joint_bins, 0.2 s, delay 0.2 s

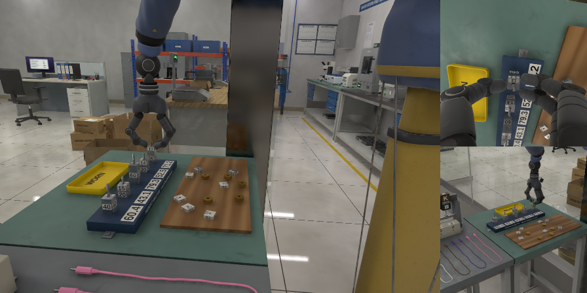R joints -32 95 -113 82 56 9 17, -262 -954 87, 0 0 -100, 14 99 0, 24, tips 0 -24 159, 15 22 161, -15 22 161. Torso joints 902. Base. Camera 629 -837 373, -94 12 -31, 12 99 3

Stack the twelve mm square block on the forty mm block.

127 131 126 131 131 128 128 42 128 128 128 128 128 128 128 128 127 128 128 128 128
